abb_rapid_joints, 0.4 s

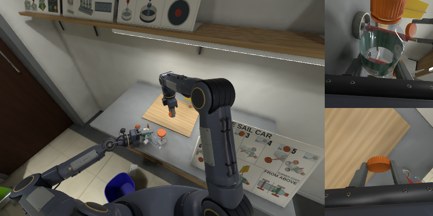R joints -25 49 -17 69 -12 78 98, 541 -130 125, -14 -13 -98, -98 -14 16, 47. L joints 63 90 70 118 119 -21 45, 439 14 52, 26 -93 -25, 18 -20 96, 57. Torso joints 513. Base. Camera 54 -9 679, 69 -9 -72, -12 -99 0
T_ROB_R: MoveAbsJ [-24.5,48.8,-17.2,68.8,-12.4,78.4,98.0], vmax, fine, tool0;
T_ROB_R: g_MoveTo 46.9;
T_ROB_L: MoveAbsJ [63.1,89.7,70.2,117.7,119.3,-21.2,44.9], vmax, fine, tool0;
T_ROB_L: g_MoveTo 57.1;
Set_torso [513.3];
Set_base [0.0,0.0,0.0];

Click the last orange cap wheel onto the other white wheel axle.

T_ROB_R: MoveAbsJ [-20.6,45.8,-9.2,71.1,-2.8,76.6,89.9], vmax, fine, tool0;
T_ROB_R: g_MoveTo 37.1;
T_ROB_L: g_MoveTo 47.6;
Set_base [0.1,0.0,0.0];
